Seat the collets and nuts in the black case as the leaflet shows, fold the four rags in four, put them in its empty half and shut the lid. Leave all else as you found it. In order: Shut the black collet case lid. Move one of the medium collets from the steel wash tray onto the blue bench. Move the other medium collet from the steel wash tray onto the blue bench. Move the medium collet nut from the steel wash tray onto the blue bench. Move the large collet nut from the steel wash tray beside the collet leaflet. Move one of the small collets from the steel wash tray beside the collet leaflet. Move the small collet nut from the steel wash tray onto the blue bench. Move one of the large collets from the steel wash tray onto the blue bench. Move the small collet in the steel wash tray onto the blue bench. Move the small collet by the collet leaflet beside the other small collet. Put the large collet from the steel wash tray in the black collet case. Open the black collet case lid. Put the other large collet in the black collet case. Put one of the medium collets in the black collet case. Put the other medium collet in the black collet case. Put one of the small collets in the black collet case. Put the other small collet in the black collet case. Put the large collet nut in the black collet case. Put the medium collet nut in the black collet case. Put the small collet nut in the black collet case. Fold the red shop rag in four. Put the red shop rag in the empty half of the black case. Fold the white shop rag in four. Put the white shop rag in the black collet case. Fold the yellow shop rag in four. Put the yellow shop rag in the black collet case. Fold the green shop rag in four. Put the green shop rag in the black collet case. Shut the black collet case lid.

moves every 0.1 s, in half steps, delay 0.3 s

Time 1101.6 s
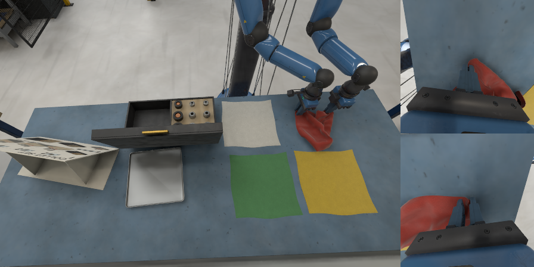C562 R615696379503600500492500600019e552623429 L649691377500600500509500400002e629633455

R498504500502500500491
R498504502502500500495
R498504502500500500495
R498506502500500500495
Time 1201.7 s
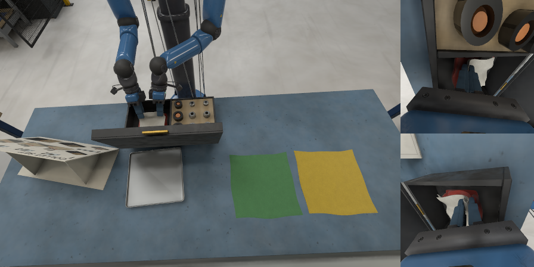C562 R420686370509590458492543590012e405631474 L443685372486589456508457410004e506632456

hold
R498498500500500500512 L500498500500500500516
hold
R500500500
hold
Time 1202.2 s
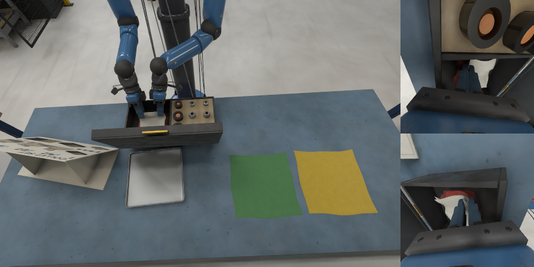C562 R420686371509590458492542590012e405631475 L443686373486589457508458410004e506633456

hold
L500500500
hold
hold
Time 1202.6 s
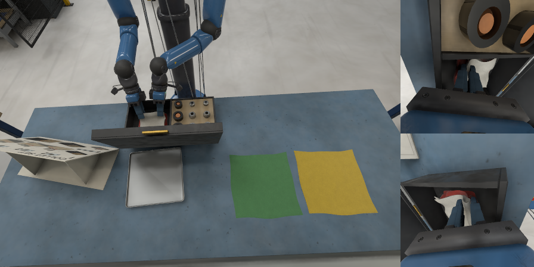C562 R420686371509590458492542590024e405631475 L443686373486589457508458410020e506633456

R499486510502500500500 L499488510
R496472518504500500500 L498474518502500500500
R492462519506500501500 L502462520506500499500
R491454515506500501500 L507452517506500499500
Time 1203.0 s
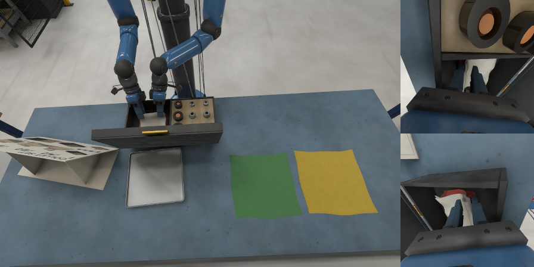C562 R420685371509591459492542590024e405631475 L443685373486589457508458410020e506633456

R487448511506502501500 L511448509506500497500
R485446507508502501500 L516448505508500497500
R486448503508502499500 L514448503508502497500
R486452503506502499500 L514452503506502497500
